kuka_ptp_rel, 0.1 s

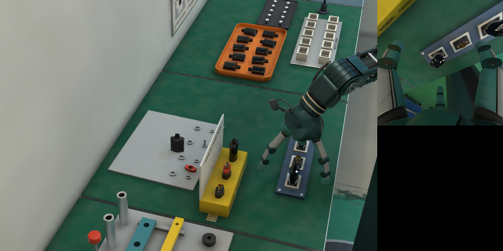R joints -101 -25 119 -19 -57 -150, 69 220 73, 0 2 -100, -24 -97 -2, 148, tips 0 -86 152, 72 42 153, -73 42 152. Torso joints 808. Base. Camera -737 895 979, 71 -34 -62, -43 -90 0

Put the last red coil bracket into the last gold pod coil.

PTP_REL {A1 0.29, A2 0.09, A3 0.60, A4 0.33, A5 -0.56, A6 -0.58}
GRIP(132.8)
SET_thumb({thumb_x 0.0, thumb_y 3.2, thumb_z 0.2})
SET_index({index_x -5.0, index_y -3.0, index_z 0.0})
SET_middle({middle_x 4.9, middle_y -3.0, middle_z 0.0})
